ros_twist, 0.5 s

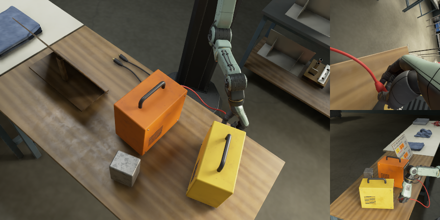R 645 175 66, 43 -32 -85, 3 94 -34, 14, tips 19 40 148, 31 75 150, 7 73 150, -14 51 68. Base. Camera 1332 -81 1118, -56 -3 -83, -23 97 12

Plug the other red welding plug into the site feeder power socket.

twist: {linear: {x: 0.034, y: -0.020, z: -0.004}, angular: {x: 0.00, y: -0.17, z: -0.07}}
gripper: {position: 0.000}
thumb: {thumb_x: 0.000, thumb_y: 0.000, thumb_z: 0.000}
index: {index_x: 0.000, index_y: 0.000, index_z: 0.000}
middle: {middle_x: 0.000, middle_y: 0.000, middle_z: 0.000}
ring: {ring_x: 0.000, ring_y: 0.000, ring_z: 0.000}
cmd_vel: {linear: {x: 0.000, y: 0.000}, angular: {z: 0.000}}
